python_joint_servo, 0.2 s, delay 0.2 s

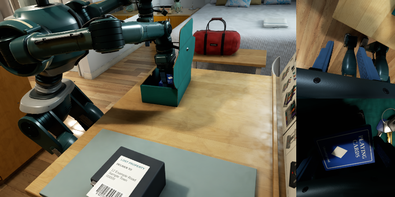R joints 98 7 -104 81 -86 77 -95, 490 26 38, 11 -1 -99, -20 -98 -1, 98. L joints 111 61 -98 122 -75 94 -119, 369 236 136, 0 0 -100, -1 -100 0, 44. Torso joints 346. Base. Camera 588 -812 450, -20 84 -51, 98 18 -8
right.servo_j([1.717, 0.115, -1.818, 1.409, -1.497, 1.352, -1.665])
right.gripper.move(0.098)
left.servo_j([1.945, 1.056, -1.708, 2.131, -1.313, 1.638, -2.081])
left.gripper.move(0.044)
torso.move(0.346)
base.move(0.000, 0.000, 0.000)

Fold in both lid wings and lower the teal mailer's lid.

right.servo_j([1.835, 0.179, -1.730, 1.456, -1.394, 1.476, -1.635])
right.gripper.move(0.085)
left.servo_j([1.945, 1.055, -1.707, 2.131, -1.313, 1.638, -2.080])
